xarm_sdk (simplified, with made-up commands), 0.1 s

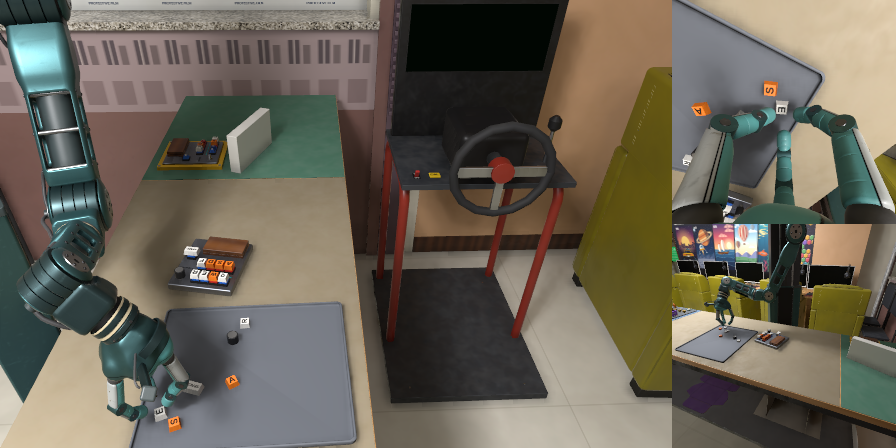R 9 -422 844, 0 0 -100, -78 63 0, 26, tips 0 -21 153, 19 11 153, -18 11 152. Base. Camera -61 -949 1495, 50 64 -58, 79 -62 1
arm.set_servo_cartesian([8.6, -422.5, 843.5, -179.9, -0.1, -129.0])
arm.set_gripper_position(147)
arm.move_thumb(0.0, -20.8, 152.9)
arm.move_index(18.6, 10.8, 152.7)
arm.move_middle(-18.2, 10.5, 152.5)
base.move(0.0, 0.0, 0.0)

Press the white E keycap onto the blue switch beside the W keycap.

arm.set_servo_cartesian([8.7, -422.5, 842.2, -179.9, -0.1, -128.9])
arm.set_gripper_position(148)
arm.move_thumb(0.0, -20.0, 152.9)
arm.move_index(18.8, 10.7, 152.6)
arm.move_middle(-18.2, 10.9, 152.5)
base.move(-0.1, 0.1, 0.0)
